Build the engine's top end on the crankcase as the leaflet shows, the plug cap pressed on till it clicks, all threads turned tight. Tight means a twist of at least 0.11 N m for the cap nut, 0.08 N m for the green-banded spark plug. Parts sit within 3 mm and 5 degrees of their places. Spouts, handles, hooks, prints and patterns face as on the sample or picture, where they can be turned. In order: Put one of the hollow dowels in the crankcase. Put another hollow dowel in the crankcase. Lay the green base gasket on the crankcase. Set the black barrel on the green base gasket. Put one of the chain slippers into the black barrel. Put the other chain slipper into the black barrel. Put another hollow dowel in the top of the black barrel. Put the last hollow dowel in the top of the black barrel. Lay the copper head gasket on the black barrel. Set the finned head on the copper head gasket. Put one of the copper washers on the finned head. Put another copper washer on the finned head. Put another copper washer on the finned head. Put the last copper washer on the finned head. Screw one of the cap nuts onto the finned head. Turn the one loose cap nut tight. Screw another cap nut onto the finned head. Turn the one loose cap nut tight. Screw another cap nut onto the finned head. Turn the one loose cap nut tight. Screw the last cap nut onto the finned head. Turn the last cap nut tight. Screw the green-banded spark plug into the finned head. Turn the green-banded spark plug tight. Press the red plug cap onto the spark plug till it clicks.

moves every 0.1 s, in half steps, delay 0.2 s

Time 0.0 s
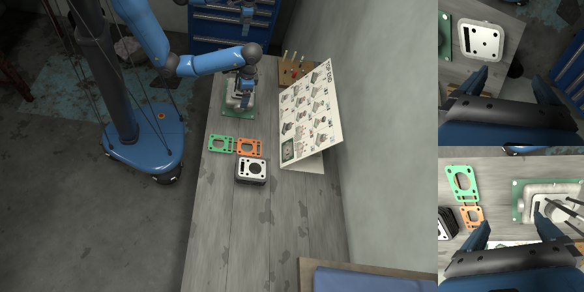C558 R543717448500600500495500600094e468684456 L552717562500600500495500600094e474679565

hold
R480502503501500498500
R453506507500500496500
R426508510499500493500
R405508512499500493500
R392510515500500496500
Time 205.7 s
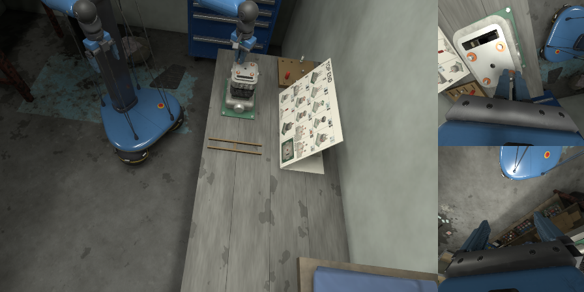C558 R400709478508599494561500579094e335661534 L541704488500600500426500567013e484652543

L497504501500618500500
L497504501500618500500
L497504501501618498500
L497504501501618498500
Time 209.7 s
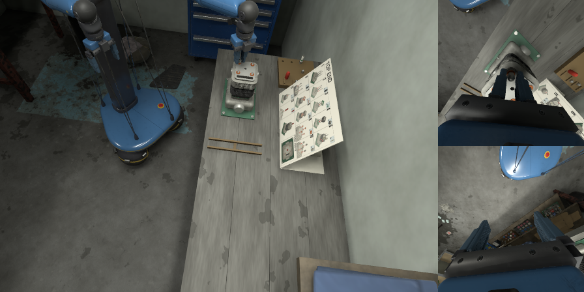C558 R400709478508599494561500579094e335661534 L541704488500600500587500550022e484652543

L500500500500386500500
L500500500500384500500
L498500499500384500500
L500500500500386500500
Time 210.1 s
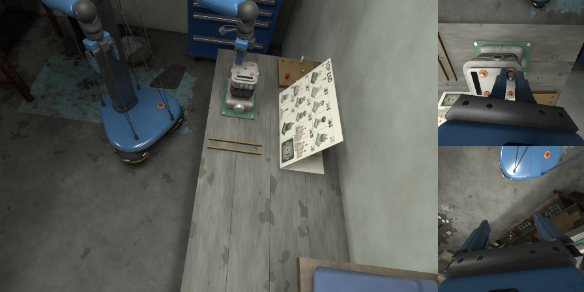C558 R400709478508599494561500579094e335661534 L541704488500600500518500598022e483652543

L500498500498386499500
L499498502498386499500
L499500502500386500500
L500500500500386500500
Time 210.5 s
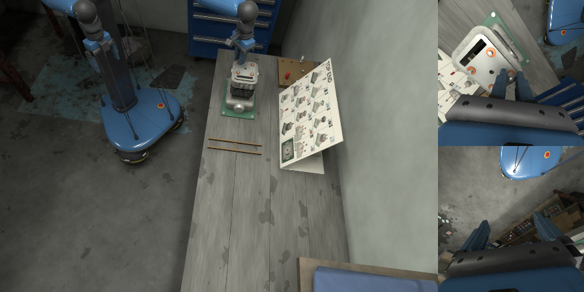C558 R401709478508599494561500579094e335661534 L541704488501600500436500577022e483652543

L500500500500392500478
L500500500500434500500
L500498500500478500500
L500498500498496499500
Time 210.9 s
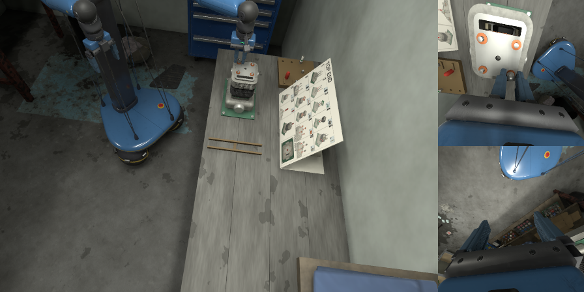C558 R400709478508599494561500579094e335661534 L541704488500600501400500508022e483652543

hold
hold
L498498499500508500500
L498498499500548500500
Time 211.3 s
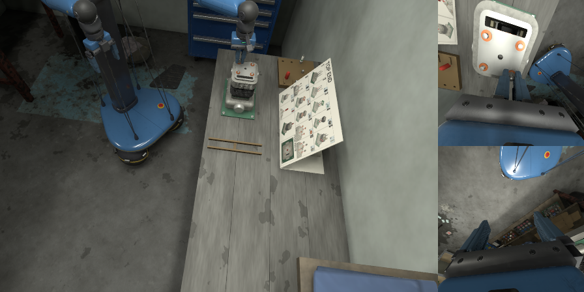C558 R401709478508599494561500579094e335661534 L541704488500600500400500503013e483652544

L498498499500592500500
L497498501500612500500
L497498501500614500500
L497498501502614501500
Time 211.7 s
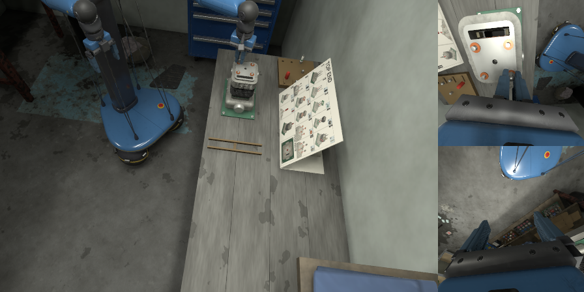C558 R401709478508599494561500579094e335661534 L541704488500600500412500548013e483652544

L497498501502614501500
L497498501500614500500
L497498501500614500500
L497498501502616501500
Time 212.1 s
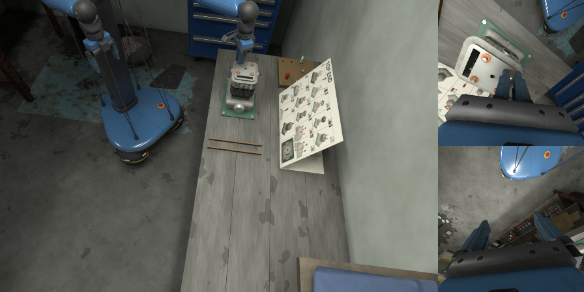C558 R401709478508599494561500579094e335661534 L541704488500600500480500598013e483652544

L497498501500616500500
L497498501500614500500
L497498501502614501500
L497498501500616500500
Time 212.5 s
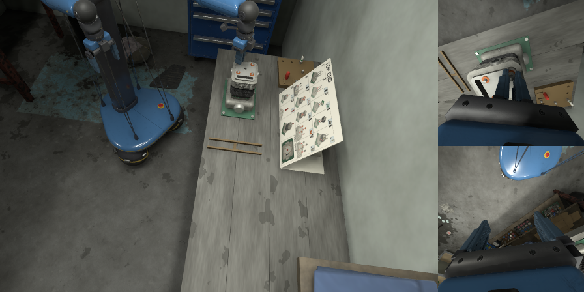C558 R401709478508599494561500579094e335661534 L541704488500600500563500578013e483652544

L497498501500614500500
L497498501501614498500
L499498502501614498500
L499498502502614501500
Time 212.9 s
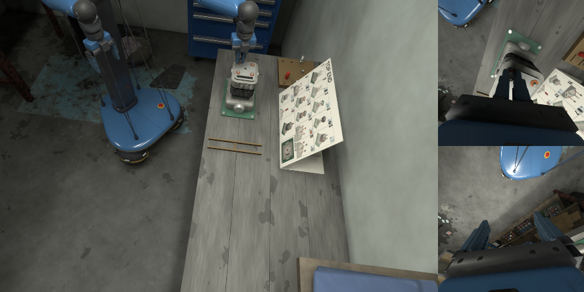C558 R401709478508599494561500579094e335661534 L541704488500600500600500502013e484652544

L499498502500616500500
L499498502500616500500
L499498502501614498500
L499498502501614498500
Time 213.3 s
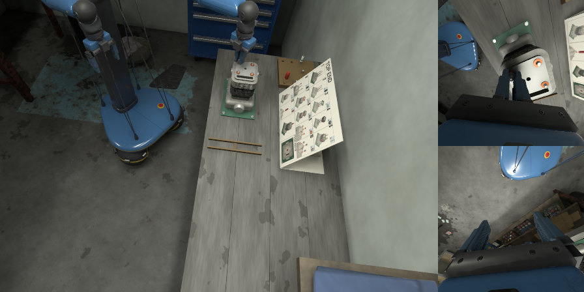C558 R401709478508599494561500579094e335661534 L541704488500600500566500425013e484652544

L499498502500614500500
L499498502500614500500
L499498502501606498510
L500498500500568500509
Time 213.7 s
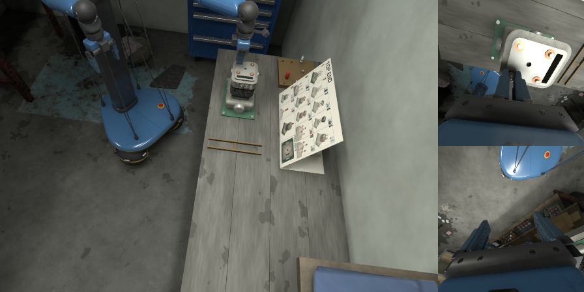C558 R401709478508599494561500579094e335661534 L541704488500600500485500401013e483652544

hold
hold
hold
hold
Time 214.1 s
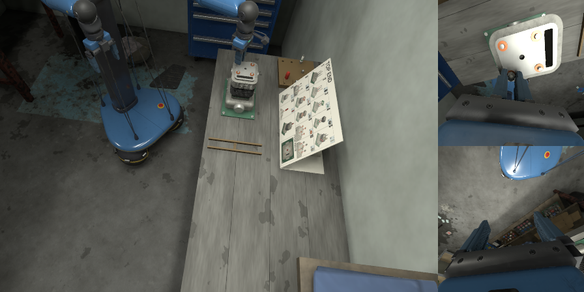C558 R400709478508599494561500579094e335661534 L541704488500600500447500415023e484652544

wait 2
L499500502500452500500
L499500502500404500500
L500500500500388500500
L500500500500386500500
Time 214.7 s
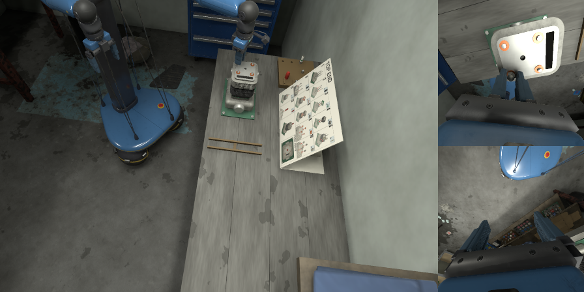C558 R401709478508599494561500579094e335661534 L541704488500600500460500408022e484652544

L498500499500384500500
L498500499500386500500
L500498500500386500500
L500498500500386500500
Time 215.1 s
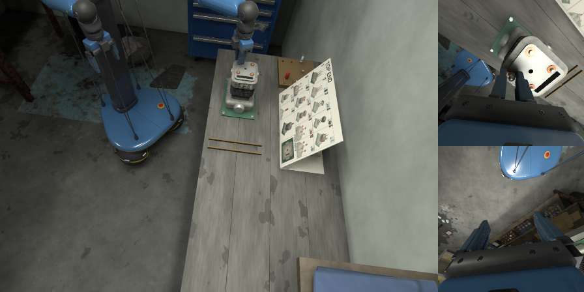C558 R400709478508599494561500579094e335661534 L541704488500600500544500410022e483652544

L500500500500386500500
L499500502500386500500
L500500500500384500500
L500500500500386500500
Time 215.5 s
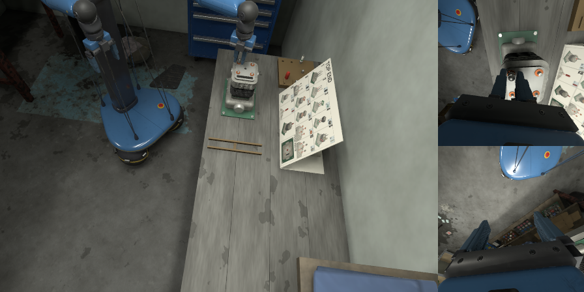C558 R400709478508599494561500579094e335661534 L541704488500600500597500476022e483652543

L500498500500386500500
L500498500500386500500
L500500500500386500500
L499500502498384499500
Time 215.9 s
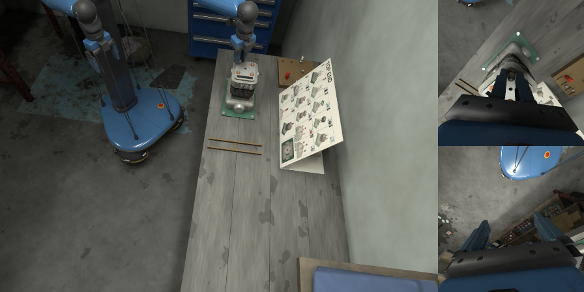C558 R400709478508599494561500579094e335661534 L541704488500600500581500559022e483652543

L500500500498384499500
L500500500500386500500
L500498500500386500500
L500498500500386500500
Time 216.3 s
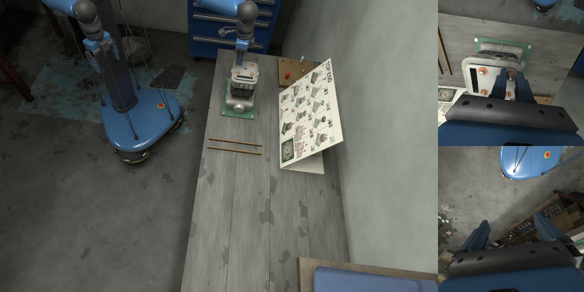C558 R400709478508599494561500579094e335661534 L541705488500600500507500600022e483652544

L500500500500386500500
L500500500498386499500
L500500500498384499500
L499500502500392500478
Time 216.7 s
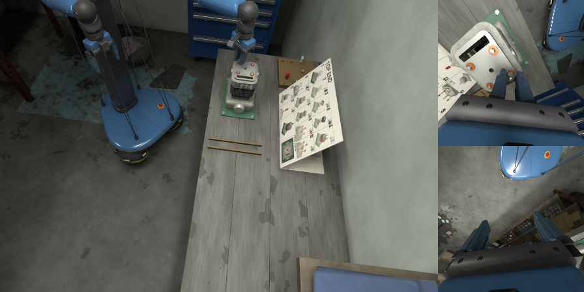C558 R400709478508599494561500579094e335661534 L541704488500600501428500570022e484652543

L499498502500434500500
L500498500500478500500
hold
hold
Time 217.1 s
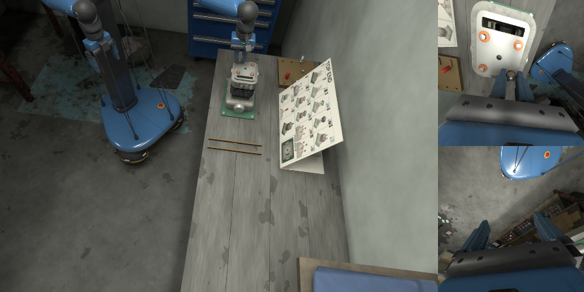C558 R400709478508599494561500579094e335661534 L541704488500600500400500505022e483652544

hold
L498500499500508500500
L498500499500548500500
L498500499500592500500
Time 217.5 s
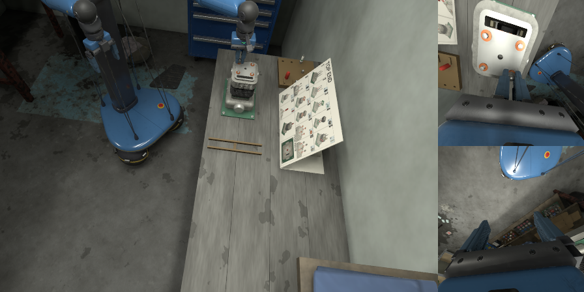C558 R401709478508599494561500579094e335661534 L541704488500600500400500504013e484652543

L498500499500612500500
L498500499500614500500
L497500501500614500500
L497500501500614500500
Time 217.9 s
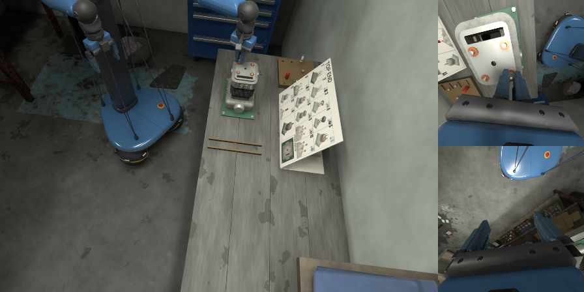C558 R401709478508599494561500579094e335661534 L541704488500600500418500558013e483652543

L497500501502614501500
L497500501502614501500
L497500501500614500500
L497500501500616500500
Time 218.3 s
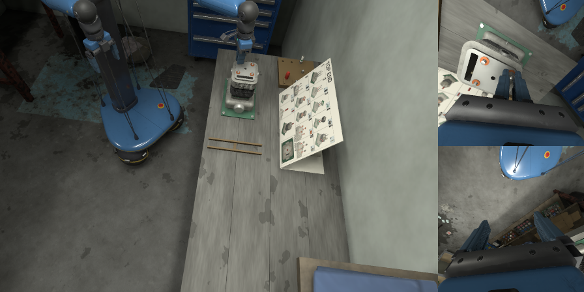C558 R401709478508599494561500579094e335661534 L541704488500600500491500600013e483652544

L497500501502616501500
L497500501502614501500
L497500501500614500500
L497500501500614500500
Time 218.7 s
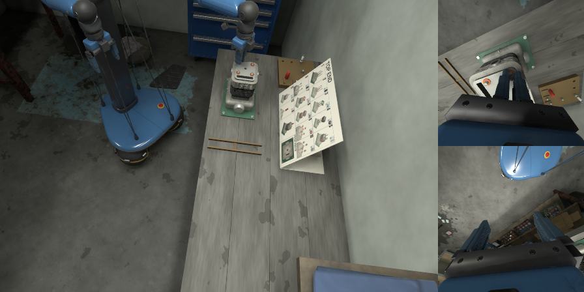C558 R401709478508599494561500579094e335661534 L541704488500600500571500570013e484652543

L497500501500614500500
L499500502501616498500
L499500502501616498500
L499500502500614500500
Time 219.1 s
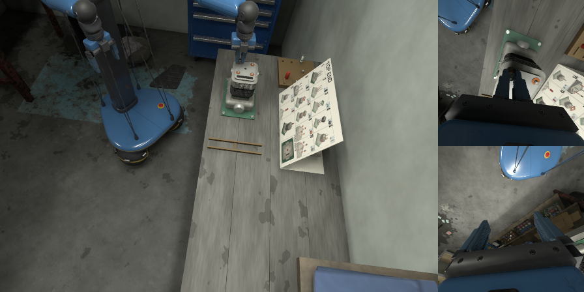C558 R401709478508599494561500579094e335661534 L541704488500600500600500492013e484652543

L499500502500614500500
L499500502501614498500
L499500502501614498500
L499500502500614500500
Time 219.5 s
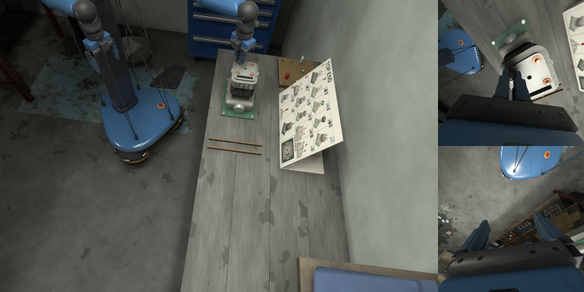C558 R400709478508599494561500579094e335661534 L541705488500600500557500418013e484652544

L499500502500616500500
L499500502500608500510
L500500500500566500509
L500500500500522500500
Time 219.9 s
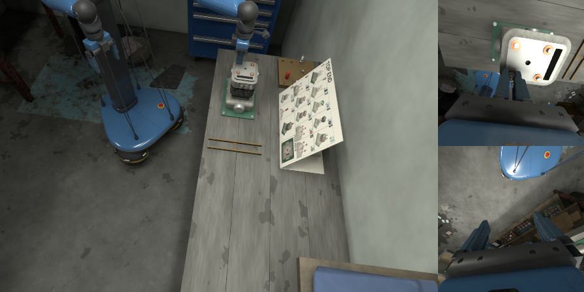C558 R400709478508599494561500579094e335661534 L541705488500600500474500403013e483652544

hold
L500498500500500500500
hold
hold
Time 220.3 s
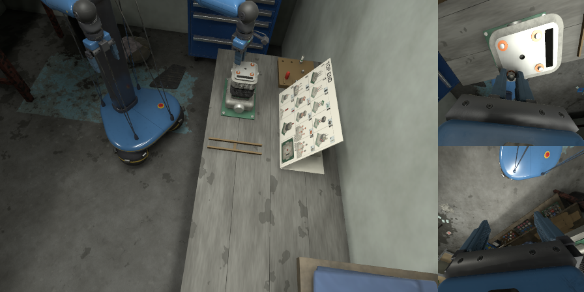C558 R400709478508599494561500579094e335661534 L541705488500600500447500415022e483652544

hold
L500500500500452500500
L500500500500404500500
L500500500500386500500
L500500500500386500500
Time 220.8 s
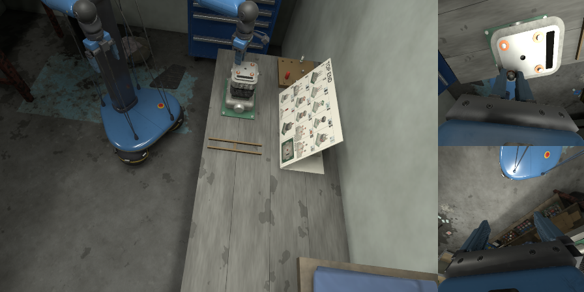C558 R400709478508599494561500579094e335661534 L541705488500600500460500408022e483652544

L500500500500386500500
L500500500500386500500
L499500502500384500500
L499500502500386500500
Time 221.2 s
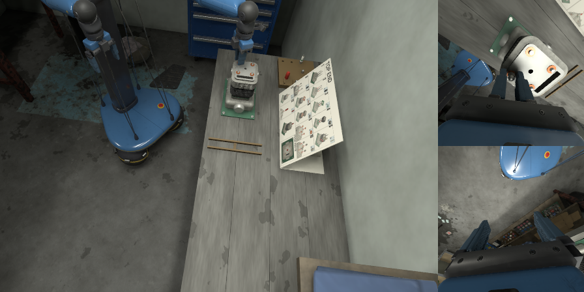C558 R400709478508599494561500579094e335661534 L541705488500600500544500410022e483652544

L500498500500386500500
L500498500500384500500
L498500499500386500500
L498500499500386500500
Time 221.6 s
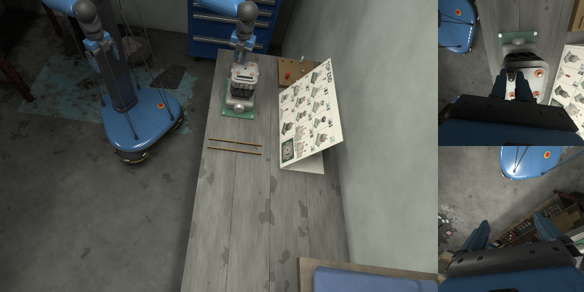C558 R400709478508599494561500579094e335661534 L541705488500600500597500476022e483652544

L500500500500386500500
L500500500500386500500
L500500500500386500500
L500498500498386499500
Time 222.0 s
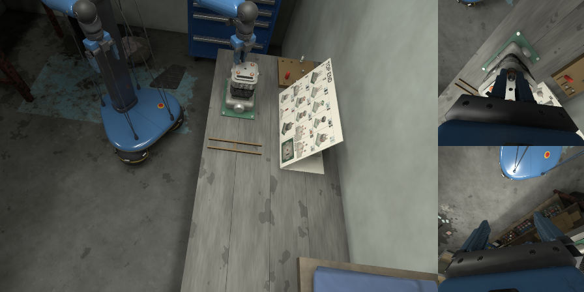C558 R400709478508599494561500579094e335661534 L541705488500600500581499559022e483652543

L500498500498384499500
L499500502500384500500
L500500500500386500500
L500500500500386500500
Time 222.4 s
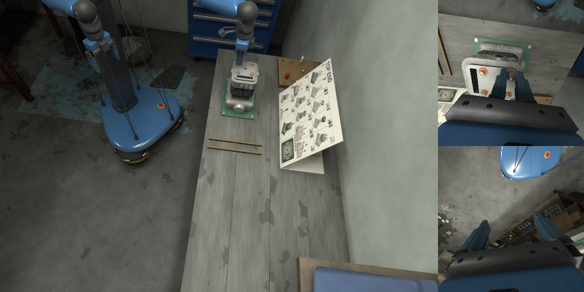C558 R400709478508599494561500579094e335661534 L541705488501600500507500600022e483652543

L500500500498386499500
L500498500498386499500
L500498500500384500500
L500500500500392500478
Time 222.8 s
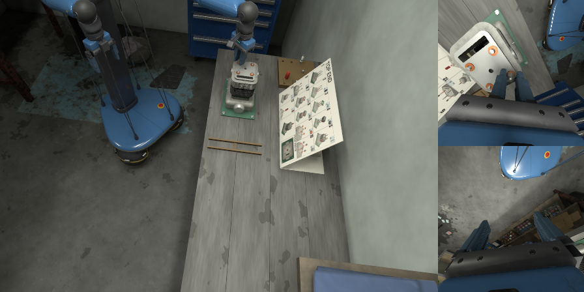C558 R400709478508599494561500579094e335661534 L541705488500600500428500570022e483652543

L500500500500434500500
hold
hold
hold
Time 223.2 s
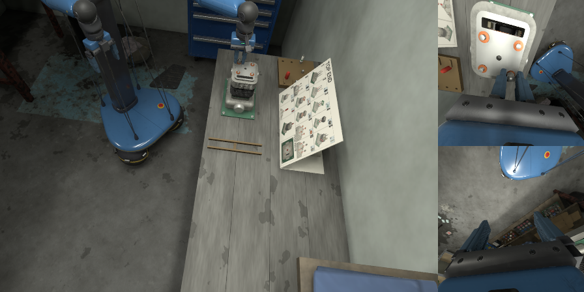C558 R400709478508599494561500579094e335661534 L541705488500600501400500505022e483652543

hold
hold
hold
hold
hold
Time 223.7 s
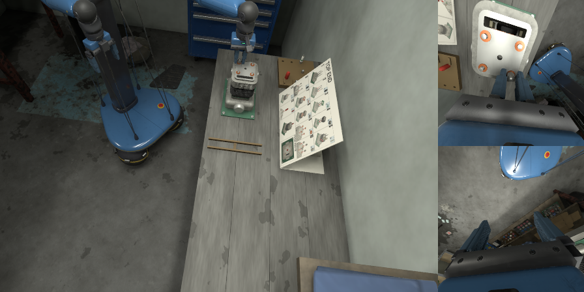C558 R400709478508599494561500579094e335661534 L541705488500600500400500504017e484652543

L497500501500508500500
L497500501500548500500
L497500501500590500500
L499500502500610500500
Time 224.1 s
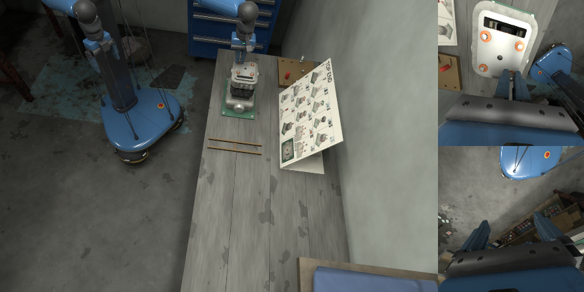C558 R401709478508599494561500579094e335661534 L541705488500600500400500506013e484652543

L499500502500614500500
L499500502500614500500
L497500501500614500500
L497500501500616500500
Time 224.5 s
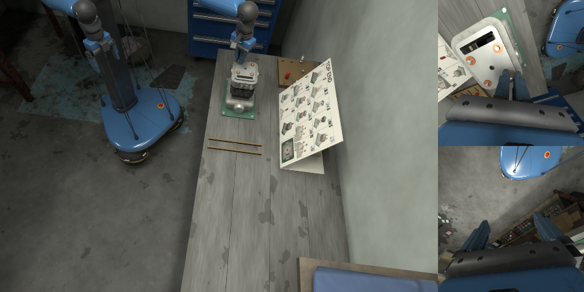C558 R401709478508599494561500579094e335661534 L541705488500600500432500574013e483652544

L497500501502616501500
L497500501502614501500
L497500501500614500500
L499500502500616500500
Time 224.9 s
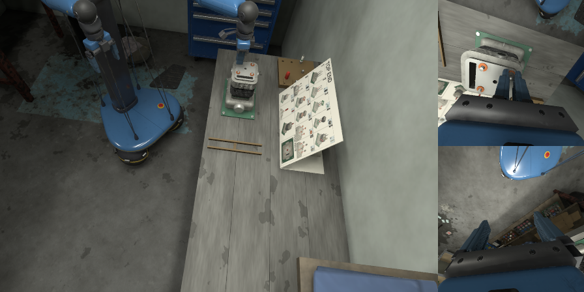C558 R401709478508599494561500579094e335661534 L541705488500600500513500599013e483652544

L499500502500614500500
L497500501500614500500
L497500501500614500500
L497500501502614501500
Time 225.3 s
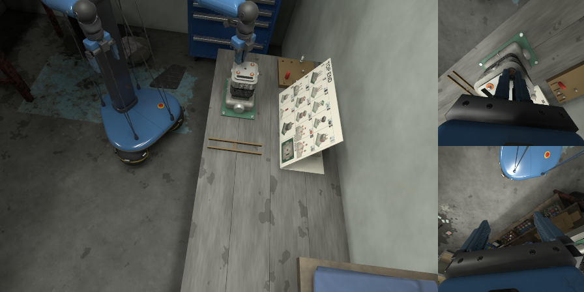C558 R401709478508599494561500579094e335661534 L541705488500600500584500554013e483652544

L497500501501616498500
L497500501500614500500
L497500501502614501500
L497500501502616501500
